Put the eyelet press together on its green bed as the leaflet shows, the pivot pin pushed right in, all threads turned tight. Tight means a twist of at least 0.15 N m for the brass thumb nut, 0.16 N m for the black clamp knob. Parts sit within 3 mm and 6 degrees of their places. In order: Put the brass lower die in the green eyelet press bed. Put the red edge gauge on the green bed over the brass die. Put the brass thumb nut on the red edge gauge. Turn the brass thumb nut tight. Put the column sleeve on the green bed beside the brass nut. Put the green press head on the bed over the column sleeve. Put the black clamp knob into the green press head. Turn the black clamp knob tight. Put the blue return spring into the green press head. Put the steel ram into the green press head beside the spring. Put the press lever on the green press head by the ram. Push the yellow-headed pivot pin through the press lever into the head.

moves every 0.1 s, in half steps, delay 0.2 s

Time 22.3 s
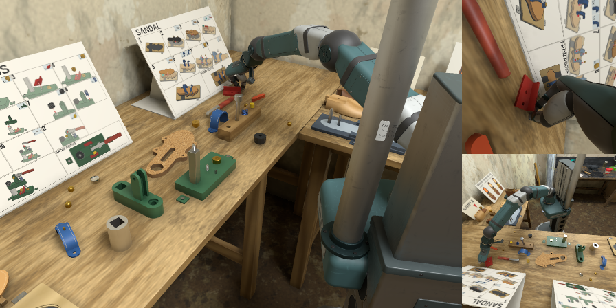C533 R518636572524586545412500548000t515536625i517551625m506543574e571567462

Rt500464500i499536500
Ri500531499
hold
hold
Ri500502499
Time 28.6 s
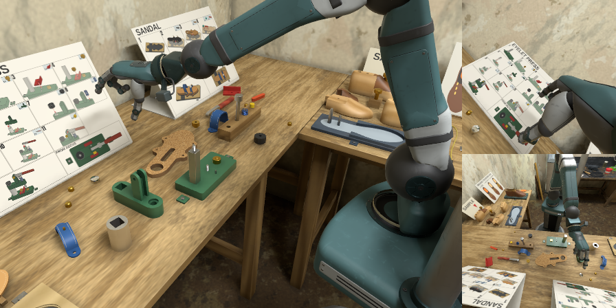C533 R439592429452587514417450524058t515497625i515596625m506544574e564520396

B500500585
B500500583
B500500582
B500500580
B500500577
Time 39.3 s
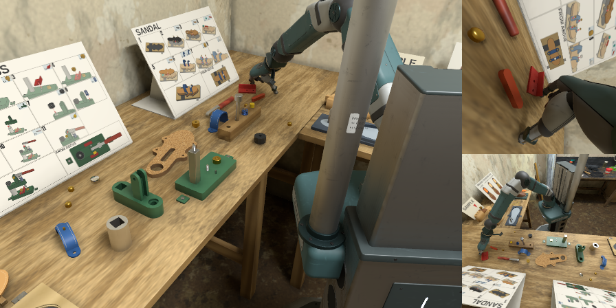C533 R541637571531587540421500561058t515497625i515596625m506544574e575544463

R504500458500498500500
R498500458500498500500
R492500460500496500500
R484500463498496500500
R478500467498494500500
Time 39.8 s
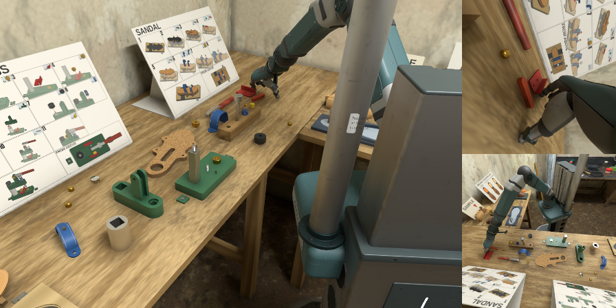C533 R541637560530586541420499559058t515497625i515596625m506544574e575537457

R475500473500494500500
R477500479500494500500
R493496488500498500500
R510496496
R512496499500502500500
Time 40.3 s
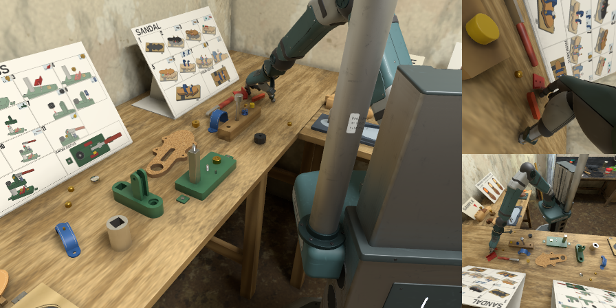C533 R536637553528586542417500556058t515497625i515596625m506544574e574535454

hold
hold
hold
R500474502496504504500
R498452506495512510500
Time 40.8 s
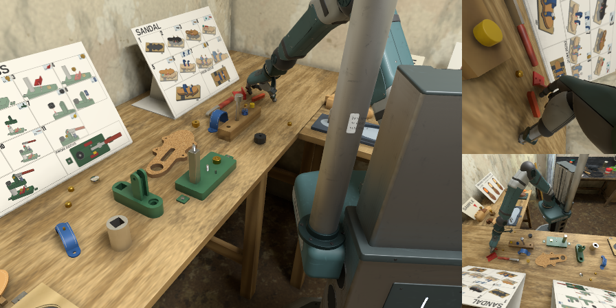C533 R538636553528586542417500556058t515497625i515596625m506544574e575534453

R493456512487526523500
R489476521480540533500
R487488527478546537500
R489492527478548539500
R489492525480548539500
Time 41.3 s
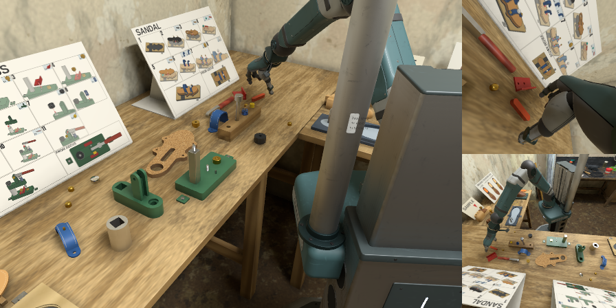C533 R535628556516596523437492577058t515497625i515596625m506544574e575534453

R487496525480550539500
R485498527480550539500
R485500529480548537500
R481504529482544535500
R479508529485538529500
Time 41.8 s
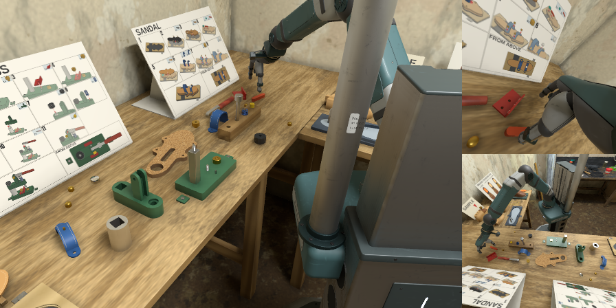C533 R530627563485599503482494598058t515497625i515596625m506544574e574539459

R487506519491522516500
hold
hold
hold
hold
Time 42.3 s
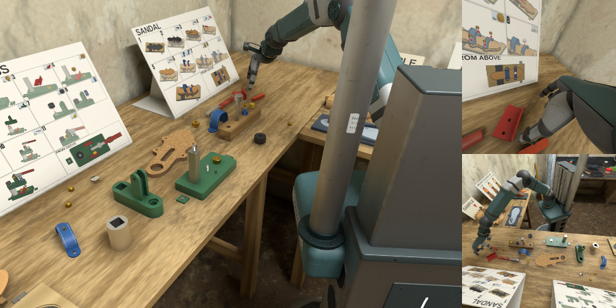C533 R527628567472596500500500600058t515497625i515596625m506544574e573543462

hold
R489502487502486492500t500504500i500496500
R479506475503474482500
R477516475503474482500t500501500i500498500
R483528481501480486500t500505501i500494501m500500499
R487532489500488492500t500499500i500499500m499500500
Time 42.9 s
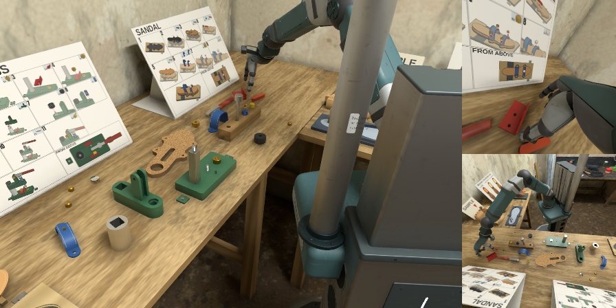C533 R524630563482598498485499599053t515500625i515593625m506544574e572543461

R492528494t500504500i500495500m500500499
R496516498t500507500i500492500m500500497
Rt500512500i500489500
R500502500t500498500i500505500m500500501
Rt500495499
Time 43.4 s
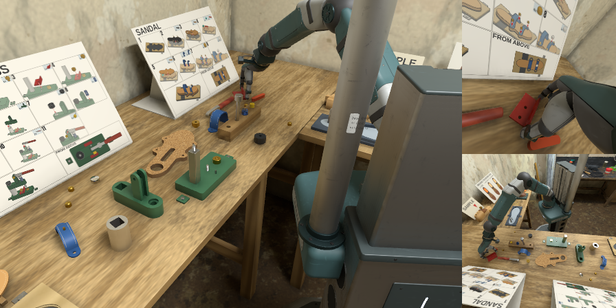C533 R522636561485599497480500598042t515506625i515584626m506544572e570545462

R500500500t500493499i500509499
Rt500497499i500504499
Rt500505500i500496500
Ri500493500
Rt500506500
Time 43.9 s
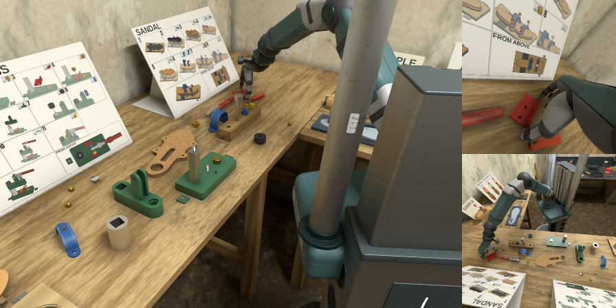C533 R522636561485599497480500598051t515502624i515593625m506544574e570545462

Rt500505500i500494500
Rt500505500i500494500
Rt500501500i500498500
Rt501510500i501489500m500500499
Rt501521498i502480498m500500497
Rt501528496i502473496
Rm500500497
Rt502529496i502472496m500500497
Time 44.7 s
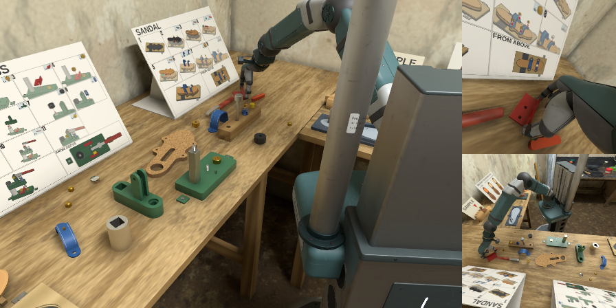C533 R522636561485599497480500598039t515509624i515584625m506544571e570545462

Rt502528496m500500497
Rm500500497
Rm500500497
hold
R506486498m500500497
R514462495
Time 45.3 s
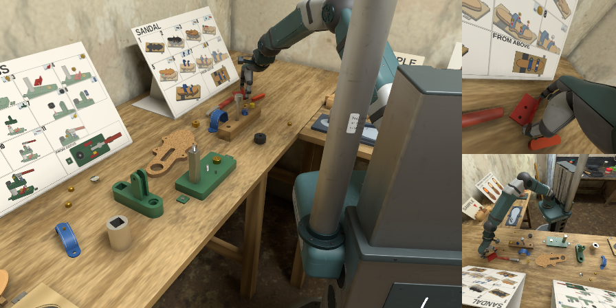C533 R522636561485599497480500598039t515509624i515584625m506544567e570545462

R536444490500504500500
R563440481500508500500m500501498
R589446472500512500500
R608454467500516500500
R616462466500518500500
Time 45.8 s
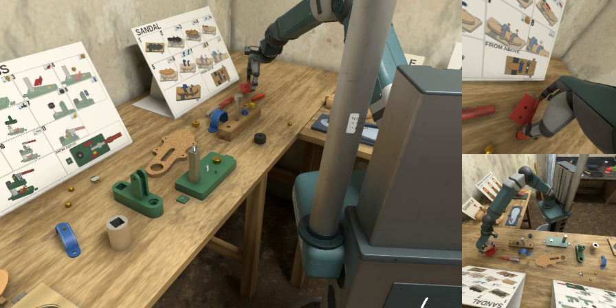C533 R532624558485599498484499599040t515509624i515584625m506544564e577535454

R620470466498520500500
R622476464498520500500
R624480464500520498500
R626482464500522498500
R626486464498524500500
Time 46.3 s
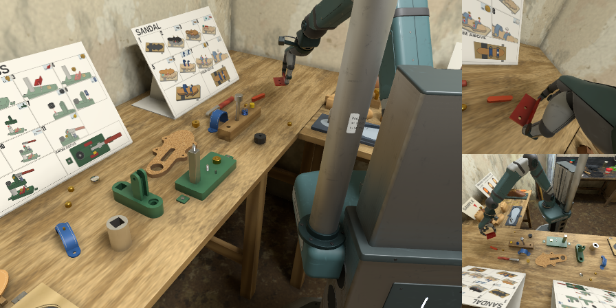C533 R563616548485599501502499600040t515509624i515584625m506545563e589523440

R626488464498524500500
R628490464498524498500
R628492464498526498500
R630496463500526498500
R628498464500526498500
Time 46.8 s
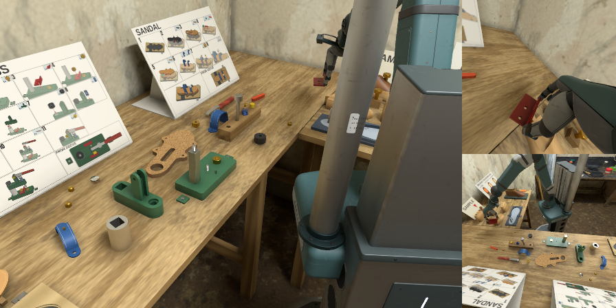C533 R595612538485599504524500597040t515509624i515584625m506545563e597518428

R630500463500528500500
R624504464498528500500
R618506466498524498500
R603508471500522498500
R587510474500518498500
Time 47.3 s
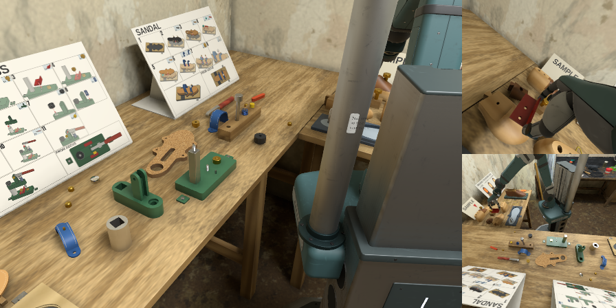C533 R627612528486599507547500588040t515509624i515584625m506545563e602517423

R561508481500512498500
R530504491
R510502498500502500500
hold
hold
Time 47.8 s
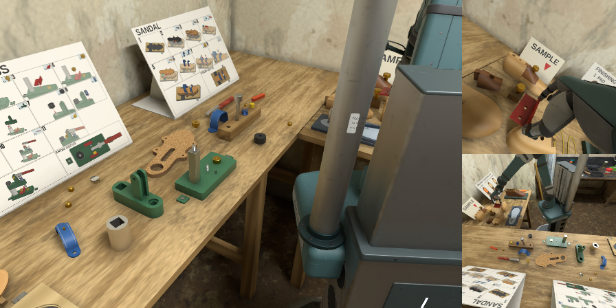C533 R642614523488599509557500582040t515509624i515584625m506545563e605517423

hold
hold
B500500507
B500500519
B500500534
